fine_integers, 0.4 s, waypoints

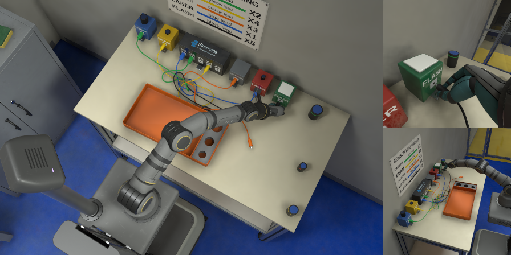R 681 -277 43, 57 12 -81, 19 -98 -1, 4, tips 15 28 104, 13 51 105, 5 38 53. Base. Camera -41 -344 1619, 28 20 -94, 50 -87 -3
68094,-27708,4314,-29133,-2765,-9393,364,1515,2803,10443,1301,5089,10527,534,3767,5278,0,0,0

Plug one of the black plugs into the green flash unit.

68914,-27497,4360,-29132,-2774,-9396,0,1473,3808,10142,1506,3987,10128,531,3775,5279,-4,-24,1
